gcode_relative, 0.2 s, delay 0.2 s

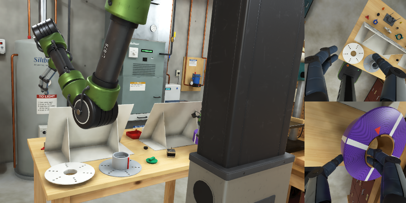R 488 -476 961, 17 -28 -95, 25 -92 31, 50, tips 0 -36 144, 12 32 147, -12 32 147. L 557 296 1230, 33 5 -94, 39 -91 9, 84, tips 0 51 146, 12 -50 147, -12 -50 147. Base. Camera -481 509 1379, 83 -53 -17, -53 -85 7

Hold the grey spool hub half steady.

T1 G91 G1 X-14.0 Y15.7 Z2.3 A-2.2 B-1.8 C10.8 S35.2
T2 G91 G1 X0.0 Y0.0 Z0.0 A0.0 B0.0 C0.0 S84.5
